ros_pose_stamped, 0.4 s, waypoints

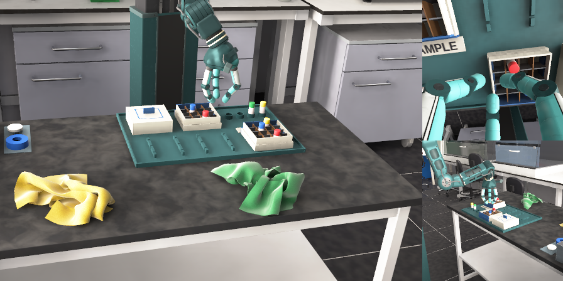R 440 -111 945, 0 0 -100, -77 -63 0, 24, tips 0 -20 152, 18 10 152, -18 10 153. Base. Camera 1728 -956 1584, -75 48 -45, 51 86 7
pose: {position: {x: 0.4402, y: -0.1114, z: 0.9453}, orientation: {x: 0.904, y: -0.428, z: 0.001, w: 0.000}}
gripper: {position: 0.0241}
thumb: {thumb_x: 0.0000, thumb_y: -0.0204, thumb_z: 0.1520}
index: {index_x: 0.0176, index_y: 0.0101, index_z: 0.1523}
middle: {middle_x: -0.0177, middle_y: 0.0102, middle_z: 0.1525}
base: {forward: 0.0000, left: 0.0000, turn_left: 0.000}

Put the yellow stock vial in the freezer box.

pose: {position: {x: 0.4402, y: 0.0437, z: 0.9409}, orientation: {x: 0.954, y: -0.301, z: 0.002, w: -0.001}}
gripper: {position: 0.0244}
thumb: {thumb_x: 0.0000, thumb_y: -0.0205, thumb_z: 0.1520}
index: {index_x: 0.0175, index_y: 0.0105, index_z: 0.1522}
middle: {middle_x: -0.0177, middle_y: 0.0106, middle_z: 0.1525}
base: {forward: -0.0001, left: 0.0000, turn_left: 0.000}
